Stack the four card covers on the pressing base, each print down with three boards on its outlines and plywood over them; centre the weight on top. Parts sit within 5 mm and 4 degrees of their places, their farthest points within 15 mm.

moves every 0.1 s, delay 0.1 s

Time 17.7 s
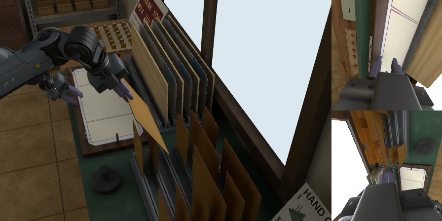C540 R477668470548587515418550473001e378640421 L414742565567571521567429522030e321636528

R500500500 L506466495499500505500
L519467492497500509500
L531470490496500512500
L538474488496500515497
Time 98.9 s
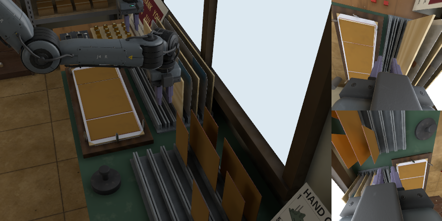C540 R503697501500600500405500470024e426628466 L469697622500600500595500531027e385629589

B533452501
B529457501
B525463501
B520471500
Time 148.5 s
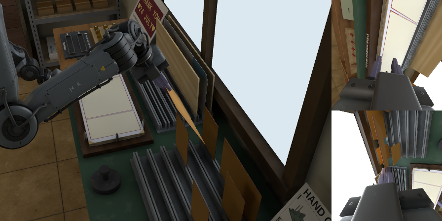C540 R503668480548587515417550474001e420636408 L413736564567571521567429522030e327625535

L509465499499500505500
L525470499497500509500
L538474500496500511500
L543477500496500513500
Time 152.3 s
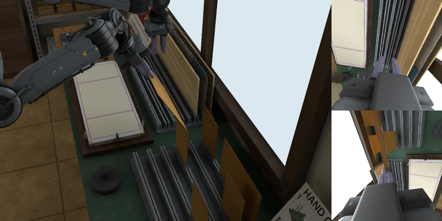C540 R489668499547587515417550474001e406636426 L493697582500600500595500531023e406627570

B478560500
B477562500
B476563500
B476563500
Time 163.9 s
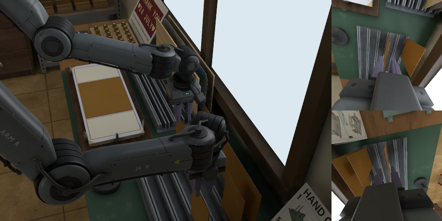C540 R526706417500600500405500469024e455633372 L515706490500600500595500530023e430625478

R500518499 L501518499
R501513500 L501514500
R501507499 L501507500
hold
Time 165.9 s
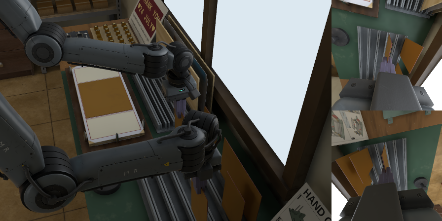C540 R523701416507600502405507470001e449636369 L512701491507600502595493530001e424629477

R476499491505500484500 L468499508505499485500
R475499492505500484500 L468499509506500484500
R474498491505500484500e488485431 L469498508506500483500e437511486
R474497492506500484500e498478435 L468498509505500483500e439505483
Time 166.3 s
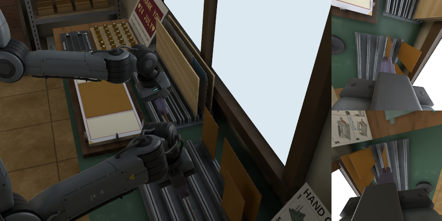C540 R513700412531595509410532471001e439637344 L499700494530595510590468529001e398639473

R474498493506499484500e511473444 L469498509505500484500
R478498492505500485500e517474459 L473497508505500486500
R484498492504500489500e513482477 L480497506504500489500
R490498495502500493500e507491489 L487499505502500493500
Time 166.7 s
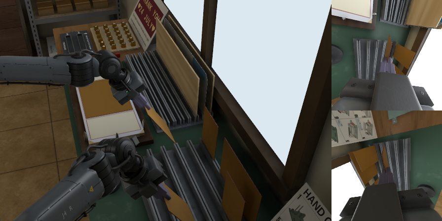C540 R502699408551584516420554474001e442626320 L486699497551585516581447525001e374639465

R496499498e504497497 L495499502
hold
L500500500500500500500
hold
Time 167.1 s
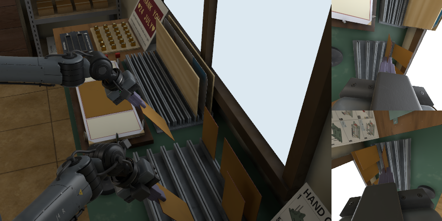C540 R500699407555582517422557475001e444624317 L484698498554582517578443525001e368638463

hold
B499504500
B498511500
B497519500
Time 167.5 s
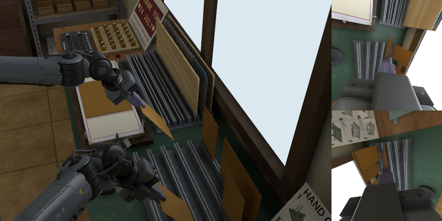C540 R500698408555582517422557475001e444624318 L483698499555582517578443525001e368638464

B495527499
B494534499
B492540499
B491546499
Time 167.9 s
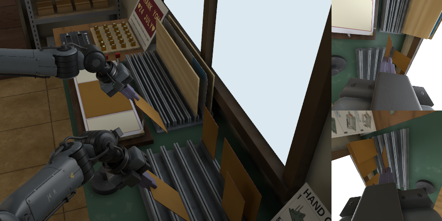C540 R493699419554582517422557475001e438624328 L477698510554582517578443525001e362638474

B490552499
B490557499
B489560499
L500500500 B488563498
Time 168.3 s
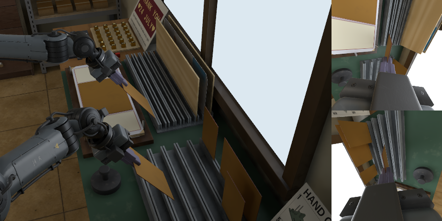C540 R481699440554582517422557475001e426624348 L465698531554582517578443525001e351638494

B488566498
B488568499
B487568499
B487568498
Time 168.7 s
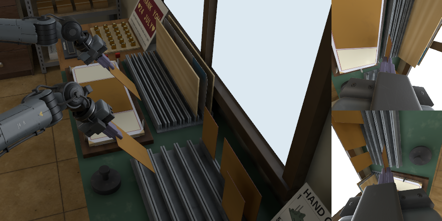C540 R466699467555582517422557476001e411624373 L451698557555582517578443524001e337638520

B488567498
B488565499
B489562499
B489558499
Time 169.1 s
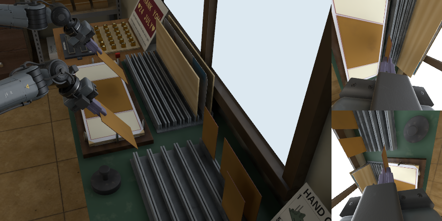C540 R452699492555582517422557476001e396624400 L436698583555582516579443524001e322638547

B490554499
B491549499
B492543499
B493536499
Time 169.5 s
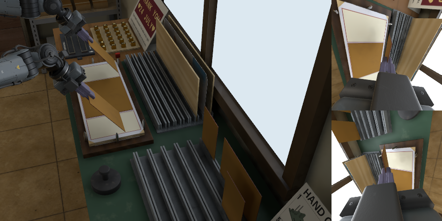C540 R440699513555582516421557476001e384624422 L425698604555582516579443523001e311638569

B495529499
B496523499
B497516499
B498508500
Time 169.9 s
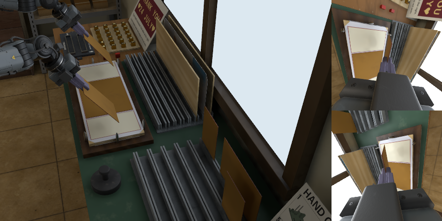C540 R434699524555582516421557476001e377624434 L419698615555582516579443523001e304638581

hold
hold
hold
hold
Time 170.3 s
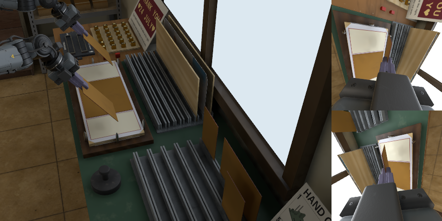C540 R434699524555582516421557476001e376624436 L419698615555582516579443523001e303638583

L500501500
R503503501501500497500 L499506499501500497500
R507507502502500494500 L498512499502500494500
R512513502503499490500 L495519498503499491500
R517518503504499487500 L496523498503499488500
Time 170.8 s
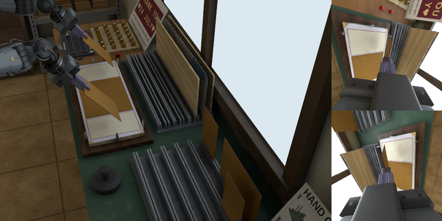C540 R436701525560578518425562478001e376625437 L418702615560578518575438522001e301638582

R517523503505499485500 L495526497503499487500
R515528503505499485500e497513523 L495526499504499487500
R509531502503500488500e496514526 L495525498504499488500
R503530501502500492500e494513525 L496522498503499490500
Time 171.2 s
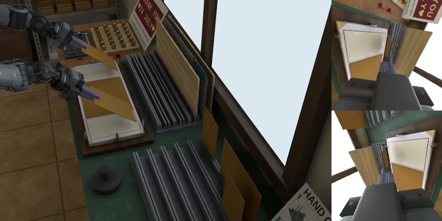C540 R443712526575562524441578481001e375629444 L416714614573564523561424519001e298637582

R500524501501500496500e495509518 L498518499502500493500
R500516499500500499523 L500514499501500497523
R501508500 L501507500
R500503500500500500500 L500502500
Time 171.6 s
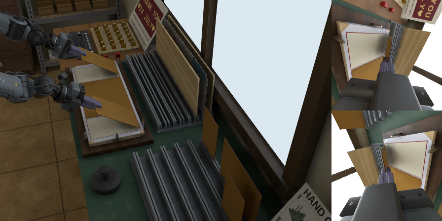C540 R443721526578558525445582482001e374633453 L415721613578557525554418518001e300638583

hold
hold
hold
R499500499 L499501499
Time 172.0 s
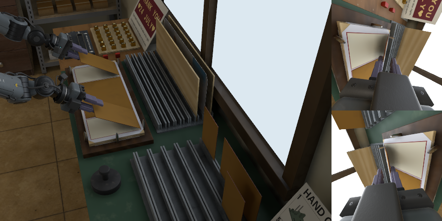C540 R443722527578557525445582482024e373634453 L415722613578557525555418518024e300638583

R496506498 L495507498
R491513497 L491513497
R486520496 L487520496
R484525496 L484525496
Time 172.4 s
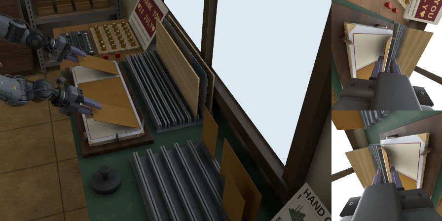C540 R440726525578557525445582482024e372634454 L413726612578557525555418518024e300638583

R485527495 L486526496
R488525496 L489524497
R491519497e496504516 L491519497
R491512497e498502510 L490513497
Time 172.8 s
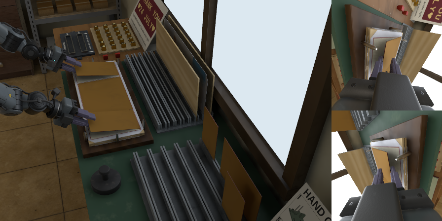C540 R434737524578557525445582482024e367637462 L407737611578557525555418518024e303638584

R489503496e496501500 L489504496
R487495496 L487495496
R489481496 L489481496
R495470496500500501500 L494469499500500501500
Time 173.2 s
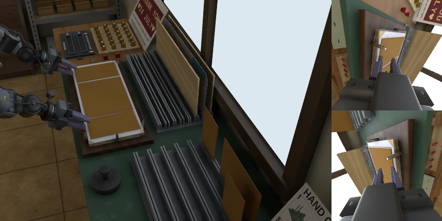C540 R429737522578558525445582482024e366638462 L401737609578558525555418518024e301638584

R507468492499500504500 L504467505499500504500e478494497
R518471488497500509500 L512471512497500508500
R529475483496500513500e527477463 L520475519496500513500
R536480479495500516500e531474466 L525480523495500516500
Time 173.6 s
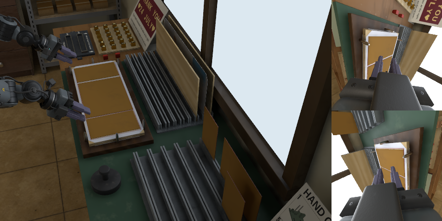C540 R434723518572566523437575480024e369632446 L404723613572565523562424520024e292635582

R539482477495500517500e529474472 L528482525494500517500
R539482478495500517500e520480481 L527482526494500517500
R539482476495500518500e509491493 L526482525495500518500
R538482476495500518500e504503507 L525482525495499518500
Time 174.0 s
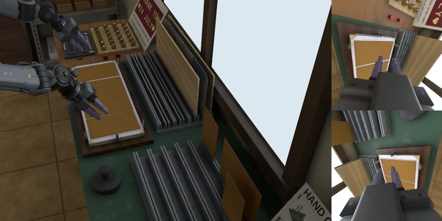C540 R451715508553583516421556475024e381621434 L416715624553583517579445526024e303639587

R538481476494500518500e507512521 L526481525494499518500
R537481475494500518500e515516535 L525481525494500518503
R537481475495500519500e525514546 L526480525494500517500
R536482476495500519500e538506552 L525481525494500517500
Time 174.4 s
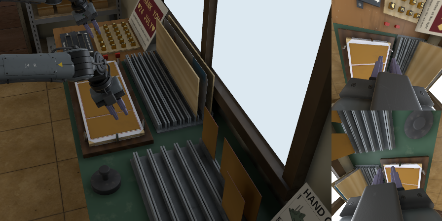C540 R468706497530595508409531471024e384625442 L427706635529595509591470530024e324640597

R534483479495500518500e547494550 L524481524495500517500
R530484483495500516500e551480540 L522482521495500516503
R521488488496500513500 L516486515496500512500
R514491492498500508500 L510491510498500507500
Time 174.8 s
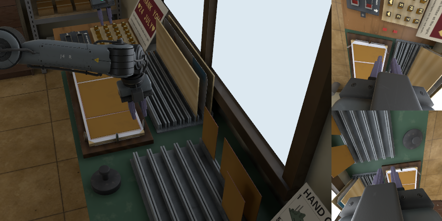C540 R482698487506600502405506470024e403622461 L437698645505600501595495532027e349633610

R505497496499500504500 L503497504499500504500
hold
hold
hold
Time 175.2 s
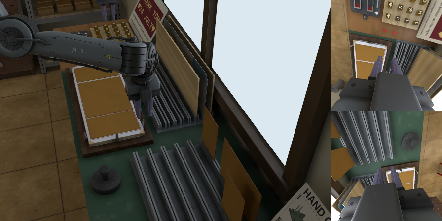C540 R485696486500600500405500470024e411617465 L439696647500600500595500532027e356629613

hold
hold
hold
L500500499
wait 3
